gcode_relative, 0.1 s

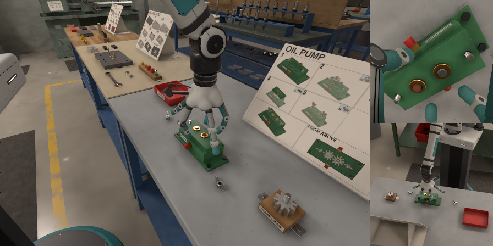R 622 34 73, 0 0 -100, 97 23 0, 78, tips 0 -47 147, 111 -36 131, 27 38 147, -28 38 147, -111 -36 131. Base. Camera 422 -411 432, 26 78 -57, 95 -31 0

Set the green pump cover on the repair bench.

G91 G1 X0.0 Y-0.2 Z-2.9 A0.0 B0.0 C0.0 S68.8
M100 (thumb) 0.0 1.6 0.0
M100 (middle) -1.0 -1.0 0.0
M100 (ring) 1.0 -1.5 0.0
